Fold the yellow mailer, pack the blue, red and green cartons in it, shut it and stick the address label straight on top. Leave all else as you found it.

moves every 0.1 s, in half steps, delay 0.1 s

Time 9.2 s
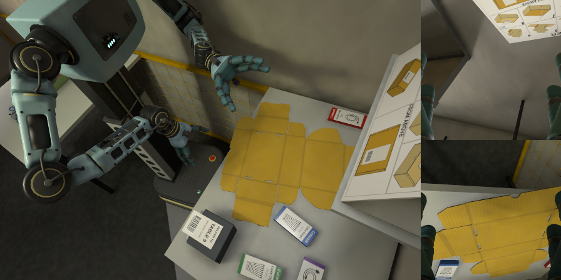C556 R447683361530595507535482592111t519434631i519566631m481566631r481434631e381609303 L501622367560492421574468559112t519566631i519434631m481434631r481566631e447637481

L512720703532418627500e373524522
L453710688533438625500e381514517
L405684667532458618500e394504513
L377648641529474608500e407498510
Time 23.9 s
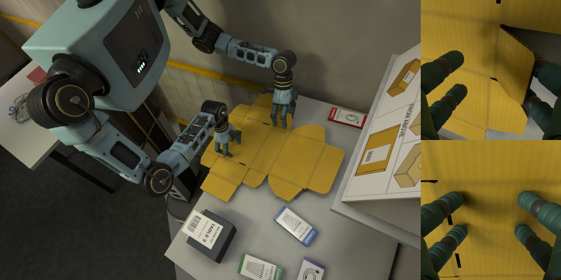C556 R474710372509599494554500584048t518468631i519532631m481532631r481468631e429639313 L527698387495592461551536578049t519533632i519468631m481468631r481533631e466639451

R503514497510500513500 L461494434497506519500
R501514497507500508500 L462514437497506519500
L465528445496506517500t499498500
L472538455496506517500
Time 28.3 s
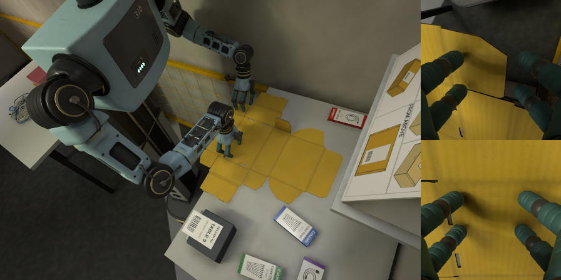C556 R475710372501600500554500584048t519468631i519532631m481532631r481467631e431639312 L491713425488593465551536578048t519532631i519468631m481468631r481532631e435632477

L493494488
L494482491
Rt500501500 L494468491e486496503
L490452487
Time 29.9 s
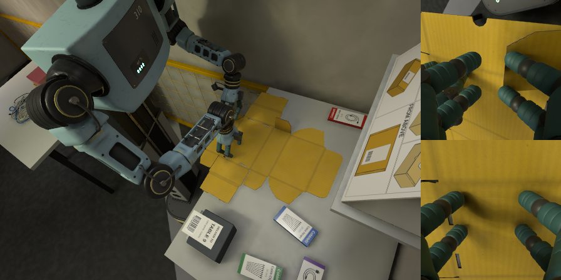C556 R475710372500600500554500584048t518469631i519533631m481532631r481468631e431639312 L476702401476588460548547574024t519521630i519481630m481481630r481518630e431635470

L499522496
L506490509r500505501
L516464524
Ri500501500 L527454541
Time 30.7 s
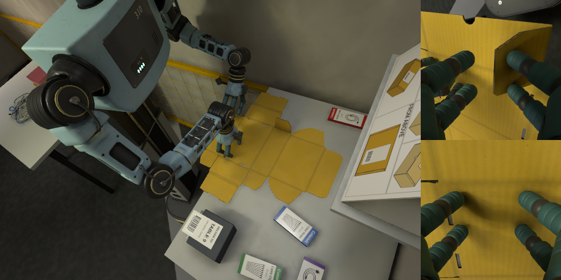C556 R475710372500600500555500584047t518469631i519533631m481532631r481469631e431639312 L480699409473587458547550573028t519522631i519478631m481478631r481525632e434634474

R519444439514502482500t500499500i500499500r500498500 L541468479540502476500
R528460412520502475500m500501500 L542472438557500465500m500494500
R534476394522502470500 L539492418560500461500
R540486388524504469500r500499500 L525528421549498466500
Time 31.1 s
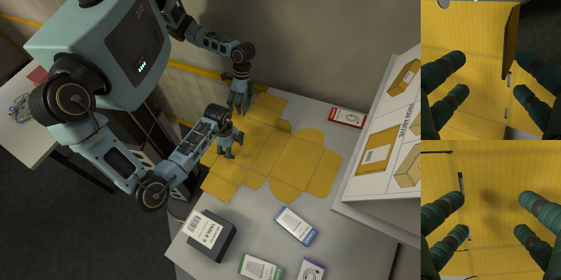C556 R478702364509599506555490583047t519469631i519533631m481531631r481469631e427636300 L488696409483595475552530580046t519531631i519469631m481469631r481532631e440636472

R541488387524504469500 L508556439534500476500
R538488390524504469500 L497572465518500486500
R535488398522502468500 L495568487e496508469
R530492413519502473500 L496552500
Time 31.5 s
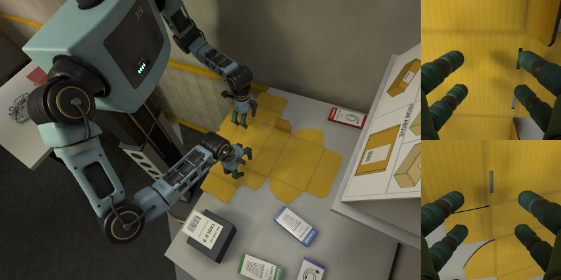C556 R485700345527594520553468579047t518468631i519532631m481532631r481468631e417628283 L492703398499600500554501584048t519532631i519468631m481468631r481532631e446641459

R524494430515502479500 L497534503
R515496457510502487500 L498522501
L498516501
hold
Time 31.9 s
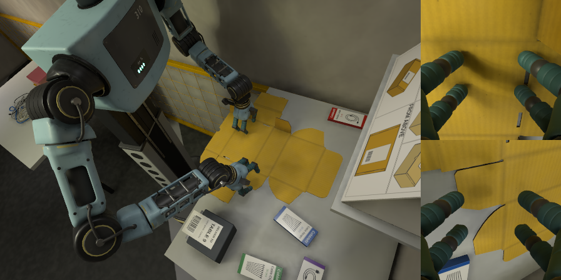C556 R490698332539587529548453574047t518468631i519532631m481532631r481468631e411621275 L491710397500600500554500584048t519532631i519468631m481469631r481532631e446641457

L499512503
Lm500498500
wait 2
Lt499499500
R501502502 L499512503499500498500m500498501
R501508502 L499512503495500493500
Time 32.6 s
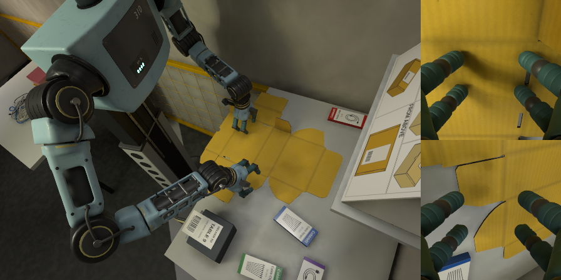C556 R490698331540587530548453574047t518468631i519532631m481532631r481468631e411620275 L491710397500600500554500584048t519532631i519468631m481469631r481532631e446641457

R500518500498500501500 L497510503490500487500i500499501r500500501
R500528500 L495512504488500481500m500497501
R501534502 L495512504488500481500
R501534504 L497512503489502483500
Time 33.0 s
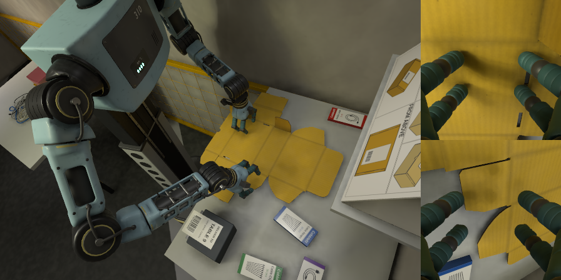C556 R490701331540587529548453574047t518468631i519532631m481532631r481468631e411621276 L491710397506600496554500584048t518532631i519468631m481469631r481532631e443641460

R505530507 L497512503491502488500
R509520512 Li500498501
R513510516 L498512501497500497500
R513500516 L500512500r500500499
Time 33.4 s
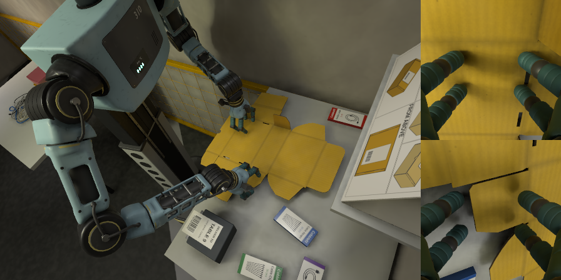C556 R491706332540587529548453574047t518468631i519532631m481532631r481468631e412624279 L491710398514599491554500584048t518532631i519468631m481468631r481532631e440639463

R510492513
R511478517 Lt500500501
R517464526 L500512500500500500500m500498500
R526454539 L502512499504500505500
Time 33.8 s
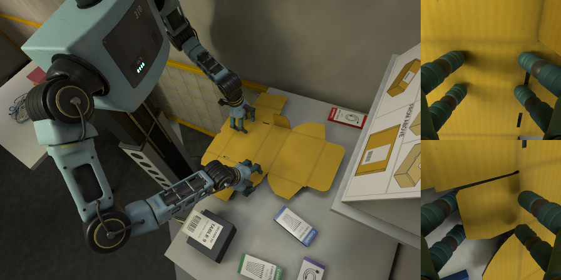C556 R492705335540587529548453574048t518468631i519532631m481532631r481468631e414625280 L491710398514599490554500584048t518532631i519468631m481468631r481532631e440639464

R534452549 L504514499509500512500
R541458559503498503500 L504514500511500517500
R545470564507496506500 L504514500512500519500r500500501
R546490568509494507500 L504512500511500517500
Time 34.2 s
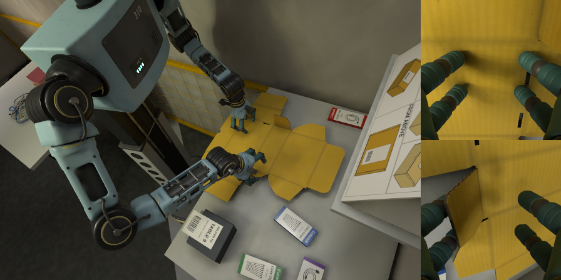C556 R497697342539587529548453574049t518467631i519532631m481532631r481468631e418627282 L491710397509599494554500584048t518532631i519469631m481468631r481532630e442640461

R545506566510492509500t500502499 L502512499508502514500
R541524559510492509500
R536534553510492509500t500502499
R527542541510494509500t500502500 Lm500499501
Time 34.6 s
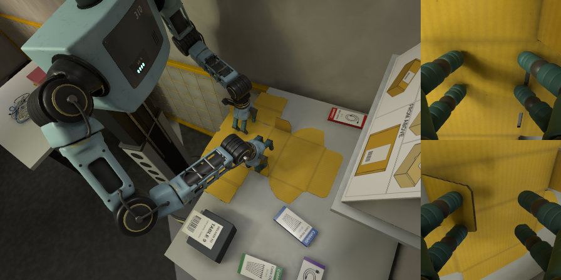C556 R505697354534587536548452574048t518467631i519532631m481532631r481468631e428630290 L491710397500600500554500584048t519532631i519468631m481467631r481532631e446641457

R520542529507494508500 Lt500501500
R510532515 Lm500500501
R504516505 L498512501500500500500
R494488491t500499500
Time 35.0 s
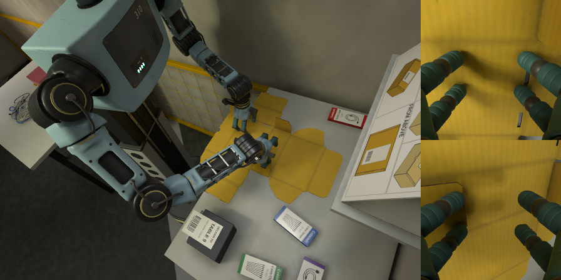C556 R509704360528587541547451573046t518469631i519532631m481532631r481468631e434631297 L491710397500600500554500584048t519532631i519468631m481467631r481532631e446641457

R485466478
R473456459
R464460446 Li500498500
R459478439
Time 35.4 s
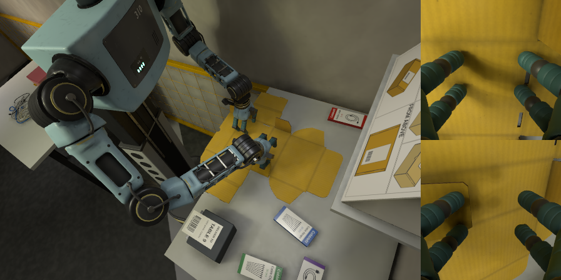C556 R507700356528587541547450573047t518469631i519532631m481532631r481468631e432630293 L491710397500600500554500584048t519532631i519468631m481467631r481532631e446641457

R457492440 Lm500501500
R442486441
R424472444
R399478456498500501500
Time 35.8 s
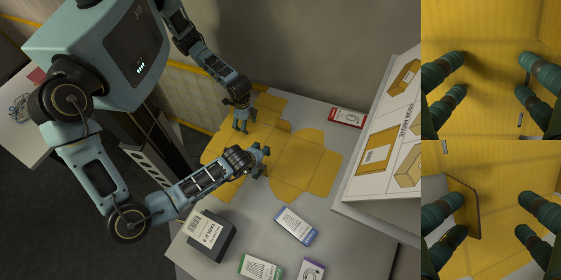C556 R499697346528587541547450573047t518468631i519532631m481532631r481468631e423626283 L491710397500600500554500584048t519532631i519468631m481468631r481532631e446641457

R381498472 Li500497501
R371518484496500501500
R370528491
R369532494498502501500
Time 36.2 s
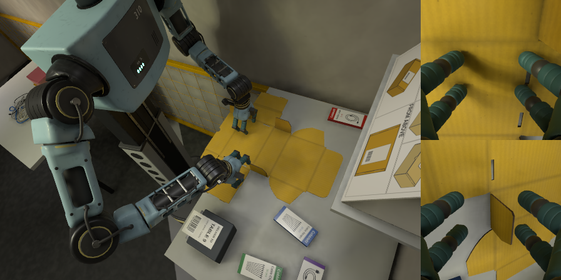C556 R480695339528587540547451573047t518468631i519532631m481532631r481468631e409619274 L491710397500600500554500584048t519532631i519468631m481468631r481533631e446641457

R369534496498502501500 Lr500499500
R369532496497502499500
R376532495496500500500
R392526498
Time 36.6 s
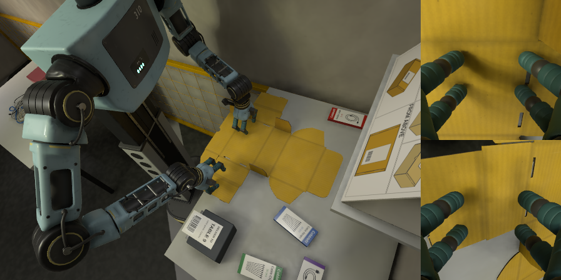C556 R458701338529588538548452574047t518468631i519532631m481532631r481468631e395613271 L491710397500600500554500584048t519532631i519468631m481468631r481533631e446641457

R416520499
R450512498
Li500496501
R496502500
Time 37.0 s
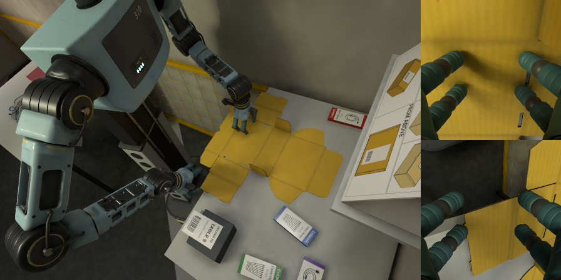C556 R441705337529588537548453574047t518468631i519532631m481532631r481468631e388609271 L491710397500600500554500584048t519532631i519468631m481468631r481533631e446641457

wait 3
Lt500499500
R504502500
Lr500498500
hold
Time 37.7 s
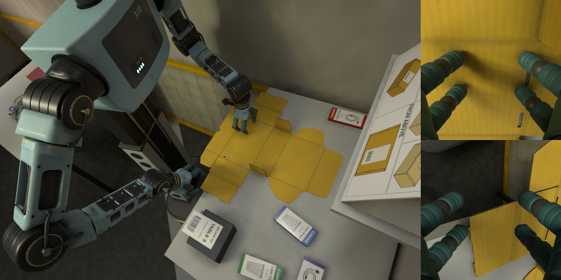C556 R441705337529588537548453574047t518468631i519532631m481532631r481468631e388609271 L491710397500600500554500584048t519532631i519468631m481468631r481532631e446641457

hold
R502518499499502498500
R502534499499502496500 Li500495501
R503540503
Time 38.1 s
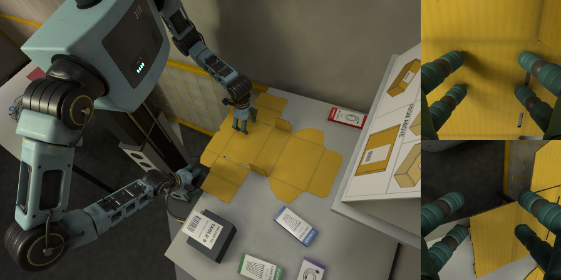C556 R441707337530588537548453574047t518468631i519532631m481532631r481468631e388609271 L491710397500600500554500584048t519532631i519468631m481468631r481532631e446641457

R505534507
R510520513497500499500 Li500495500m500501500
R514510518
R511500517 Lm500502500
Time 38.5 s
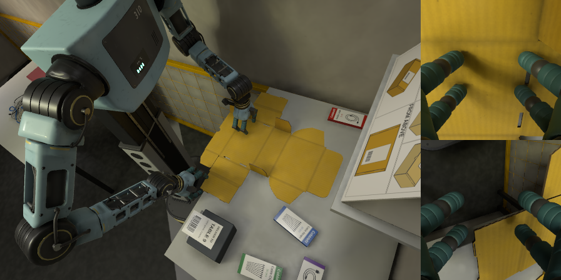C556 R442712338531588536548453574047t518468631i519532631m481532631r481468631e387614274 L491710397500600500554500584048t519532631i519468631m481467631r481532631e446641457

R509492512
R506478509501500502500e509492490
R506464509503500503500 Li500497501
R509446512504498505500 Li500498501
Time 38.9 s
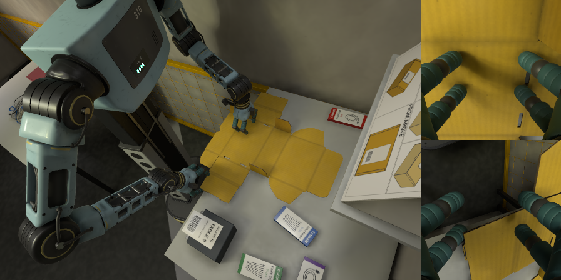C556 R443710340531588535548453574047t518468631i519532631m481532631r481467631e388615275 L491710397500600500554500584050t519532631i519466631m481467631r481532631e446641457

R513432516506494509500
R519416527506492510500
R527404537509492512500 Li500498501
R535400551509492512500 Li500499501
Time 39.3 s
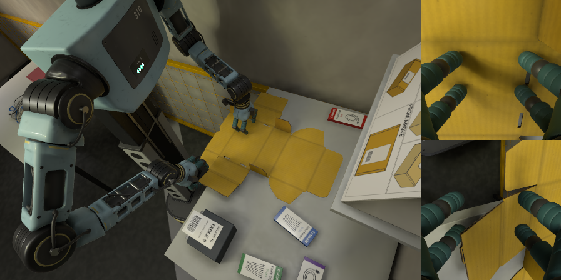C556 R445698343526588539548453574047t518468631i519532631m481532631r481466631e391611271 L491710397500600500554500584050t519532631i519467631m481468631r481532631e446641457

R544402562509492512500r500503499
R552412576507492512500 Lm500502501
R558422587506494510500 Lr500497500
R561440594505496507500r500503500 Li500499501
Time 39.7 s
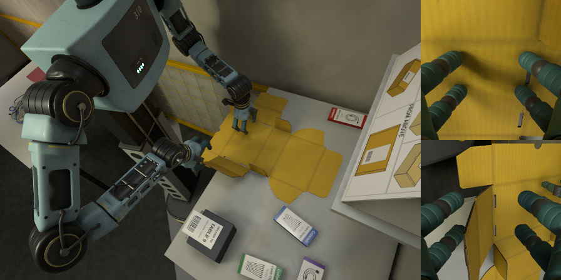C556 R452682354517588544548453574047t518468631i519532631m481532631r481467631e397613271 L491710397500600500554500584049t519532631i519467631m481468631r481533631e446641457

R563458594 Li500499501
R559478589
R550490577 Lm500502500
R534498553 Li500500501
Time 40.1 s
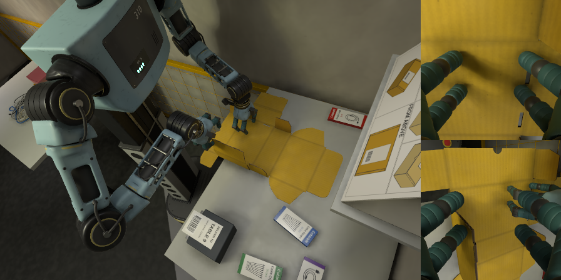C556 R463675370515588545548454574047t518468631i519532631m481532631r481468631e409627281 L491710397500600499554501584049t519532631i519467631m481468631r481532631e446641457

R513500523 Li500501500
R487502477 Lr500498500
R461502440r500502500
R444512412
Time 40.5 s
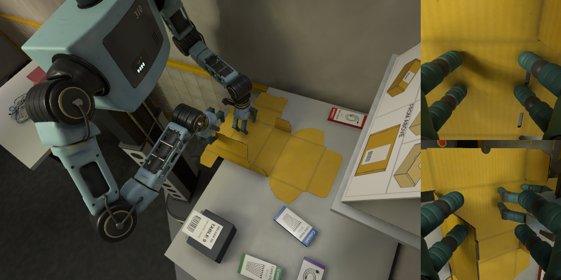C556 R464675372515588545548453574047t518468631i519532631m481532631r481469631e413630286 L491710397500600499554501584049t519532631i519467631m481468631r481532631e446641457

R437526405499500498500
R440542408499502496500
R443554421496502495500r500499500 Li500502500m500502500r500498500
R439564455493506492500
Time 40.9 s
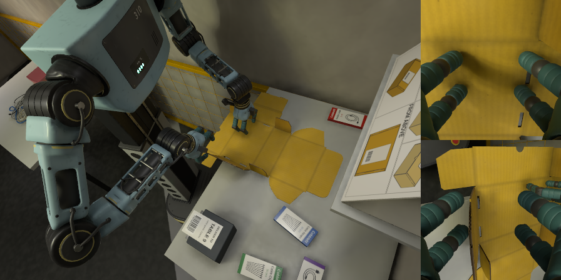C556 R454680356517588545548453574047t518468631i519532631m481532631r481470631e401617273 L491710397500600500554500584049t519532631i519467631m481468631r481532631e446641457

R439574492491508488500
R460588524490510485500r500499500 Lt500498500
R489594539489510483500 Lr500498500
R513588538490508485500
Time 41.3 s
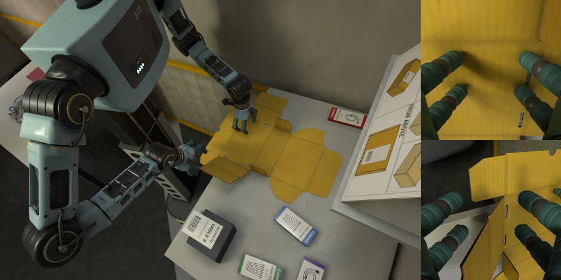C556 R445693354525588540548453574047t518468631i519532631m481532631r481469631e392614273 L491710397500600500554500584049t519533631i519467631m481468631r481532631e446641457

R521572531491508488500 Li500502500
R516544519
R508520510
Li500503500
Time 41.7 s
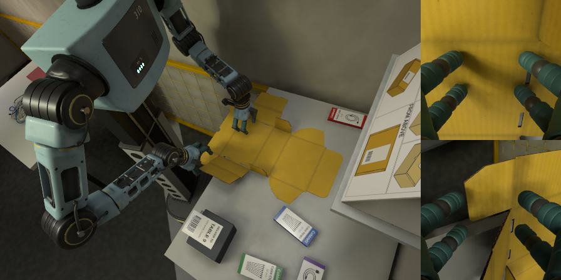C556 R448705359533588535548453574047t518468631i519532631m481532631r481468631e390624283 L491710397500600500554500584049t519533631i519467631m481468631r481532631e446641457

hold
Lt500497500m500501500
R503502501
R503518501
R503534501
